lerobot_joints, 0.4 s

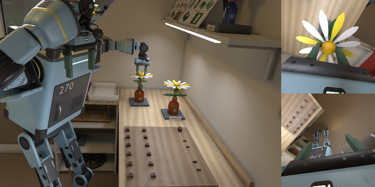R joints 129 46 -65 118 128 -116 86, 303 -206 519, 0 0 -100, 0 -100 0, 110. L joints 105 117 -90 87 90 -90 -84, 158 740 253, -1 0 -100, -81 -58 1, 52. Torso joints 484. Base. Camera 760 -807 733, -33 87 -36, 92 38 7
{"right_j1.pos": 128.7, "right_j2.pos": 45.7, "right_j3.pos": -64.7, "right_j4.pos": 118.4, "right_j5.pos": 127.6, "right_j6.pos": -115.9, "right_j7.pos": 85.5, "right_grip.pos": 100, "left_j1.pos": 105.0, "left_j2.pos": 116.9, "left_j3.pos": -90.5, "left_j4.pos": 87.4, "left_j5.pos": 90.0, "left_j6.pos": -89.7, "left_j7.pos": -83.8, "left_grip.pos": 47, "t1.pos": 483.7, "forward.pos": 0.0, "left.pos": 0.0, "turn_left.pos": 0.0}

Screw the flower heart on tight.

{"right_j1.pos": 128.4, "right_j2.pos": 45.8, "right_j3.pos": -64.8, "right_j4.pos": 118.5, "right_j5.pos": 127.5, "right_j6.pos": -115.9, "right_j7.pos": 85.4, "right_grip.pos": 100, "left_j1.pos": 106.2, "left_j2.pos": 116.8, "left_j3.pos": -91.3, "left_j4.pos": 87.2, "left_j5.pos": 89.6, "left_j6.pos": -90.2, "left_j7.pos": -31.2, "left_grip.pos": 47, "t1.pos": 484.6, "forward.pos": 0.0, "left.pos": -0.1, "turn_left.pos": 0.0}
